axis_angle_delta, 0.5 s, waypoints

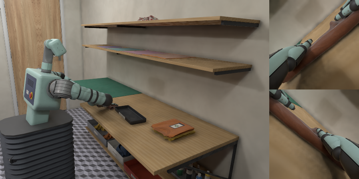R 571 22 767, 36 5 -93, 92 -18 35, 25, tips 47 87 62, 22 121 81, 3 129 84. L 593 164 768, 32 -16 -93, -94 7 -34, 26, tips 47 -87 63, 22 -121 81, 3 -129 85. Base. Camera -349 -1397 1431, 63 73 -27, 76 -64 3

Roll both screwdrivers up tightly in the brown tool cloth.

right position: 2.5 -0.5 1.7; rotation: 0.90 -0.44 -0.01 0.3; gripper: 2.5; thumb: -0.2 0.0 0.1; index: 0.0 0.0 0.0; middle: 0.0 -0.1 0.2
left position: 2.3 -0.3 1.8; rotation: -0.27 -0.96 0.00 0.5; gripper: 2.5; thumb: -0.1 0.0 0.0; index: 0.0 0.0 -0.1; middle: 0.0 0.0 0.0
base: 0.0 0.0 0.0
